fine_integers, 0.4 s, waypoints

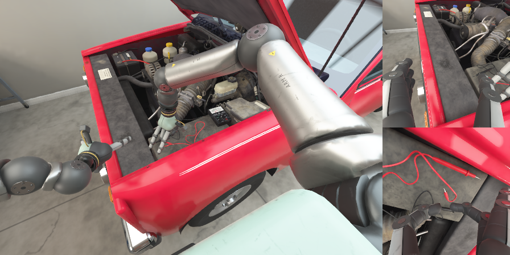R 592 -142 1060, -2 7 -100, -50 87 7, 14, tips 0 -17 129, 23 101 131, 0 14 131, -23 102 129. L 585 94 1167, 82 -23 -53, -27 -96 0, 126, tips 0 76 145, 23 -74 147, 0 -74 147, -23 -74 147. Base. Head -25 48. Camera 128 -33 1647, 60 -28 -74, -42 -91 0
59179,-14223,105974,8064,-30294,-1158,1392,0,-1749,12894,2303,10078,13088,0,1413,13060,-2303,10223,12909,58542,9434,116684,26054,-3629,14520,12610,0,7552,14498,2303,-7405,14655,0,-7404,14655,-2303,-7404,14655,0,0,0,-4368,8361

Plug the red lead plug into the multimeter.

59247,-13417,101096,8902,-29947,-1064,1393,0,-1649,12894,2303,10362,12801,0,1538,13109,-2303,10323,12909,58534,9426,116677,26059,-3635,14521,12610,0,7573,14486,2303,-7404,14655,0,-7404,14655,-2303,-7404,14655,1,-2,-4,-4373,8362
